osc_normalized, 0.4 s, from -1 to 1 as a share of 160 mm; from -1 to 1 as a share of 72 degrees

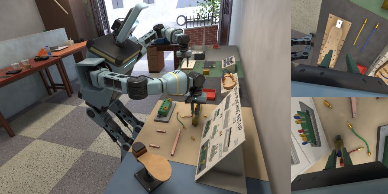R 631 -166 858, 1 1 -100, -100 0 -1, 20. L 474 348 953, 0 1 -100, 99 13 0, 43. Base. Camera 732 -1025 1443, -37 80 -47, 93 36 -12

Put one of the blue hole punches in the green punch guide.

[0.000, 0.003, 0.038, 0.000, 0.000, 0.000, 0.83, 0.000, 0.000, 0.000, 0.000, 0.000, 0.000, 0.22, 0.000, 0.000, 0.000]
